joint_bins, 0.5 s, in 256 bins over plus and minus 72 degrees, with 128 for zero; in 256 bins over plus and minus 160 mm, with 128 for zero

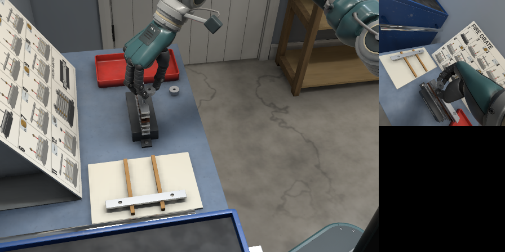R joints 45 100 -36 111 93 -59 12, 456 -421 144, 1 1 -100, 100 8 1, 17, tips 15 30 124, 23 62 125, 6 61 125, -10 42 56, -22 42 51. Torso joints 555. Camera 825 211 782, -42 -56 -72, -82 57 5

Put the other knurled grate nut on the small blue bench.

125 138 121 165 89 118 211 6 128 128 128 128 128 128 128 128 128 128 128 128 128 128 128 128
